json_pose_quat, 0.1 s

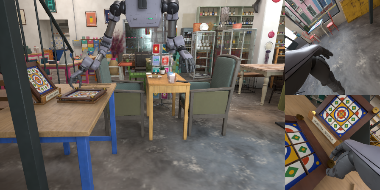R 269 -522 837, -1 0 -100, 44 -90 0, 33, tips 15 23 125, 23 71 125, 5 71 126, -11 40 65, -27 37 59. L 280 320 983, 0 0 -100, -86 -50 0, 96, tips 15 12 123, 26 -105 124, 5 -106 125, -16 -106 122, -40 -102 103. Base. Camera 1601 232 1162, -95 -15 -27, -16 99 -1
{"right": {"position": [0.269, -0.522, 0.837], "rotation": [0.000, 0.974, 0.227, -0.006], "gripper": 0.033, "thumb": [0.015, 0.023, 0.125], "index": [0.023, 0.071, 0.125], "middle": [0.005, 0.071, 0.126], "ring": [-0.011, 0.040, 0.065], "little": [-0.027, 0.037, 0.059]}, "left": {"position": [0.280, 0.320, 0.983], "rotation": [0.002, 0.867, -0.499, 0.001], "gripper": 0.096, "thumb": [0.015, 0.012, 0.123], "index": [0.026, -0.105, 0.124], "middle": [0.005, -0.106, 0.125], "ring": [-0.016, -0.106, 0.122], "little": [-0.040, -0.102, 0.103]}, "base": [0.000, 0.000, 0.000]}

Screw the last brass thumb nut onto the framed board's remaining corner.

{"right": {"position": [0.268, -0.522, 0.835], "rotation": [0.000, 0.928, 0.373, 0.000], "thumb": [0.014, 0.023, 0.125]}, "left": {"rotation": [0.001, 0.867, -0.498, 0.001]}}
